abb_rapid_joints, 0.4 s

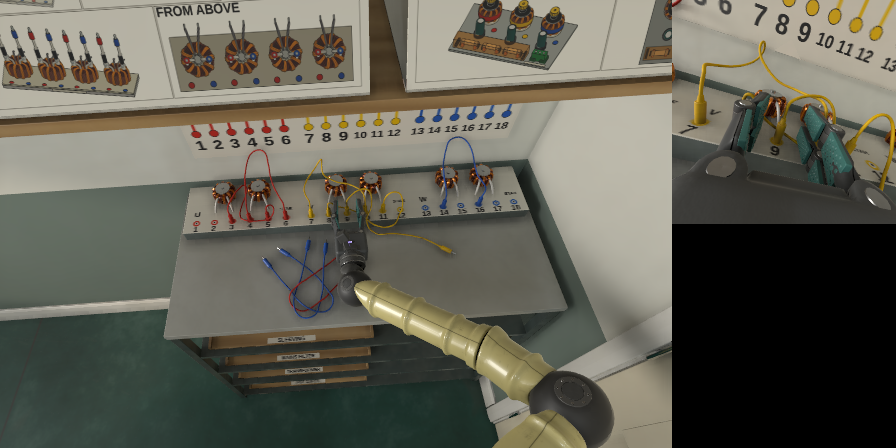R joints 89 44 67 106 -27 53 119, 917 -115 70, 96 27 0, 27 -96 1, 49. Torso joints 588. Base. Camera 302 -233 965, 53 13 -84, 20 -98 -3
MoveAbsJ [88.8,43.6,66.6,105.9,-27.1,52.6,119.3], vmax, fine, tool0;
g_MoveTo 49.1;
Set_torso [587.9];
Set_base [0.0,0.0,0.0];

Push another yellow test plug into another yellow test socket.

MoveAbsJ [90.5,49.0,65.3,115.6,-26.1,56.1,116.0], vmax, fine, tool0;
g_MoveTo 49.6;
Set_base [0.1,0.0,0.0];
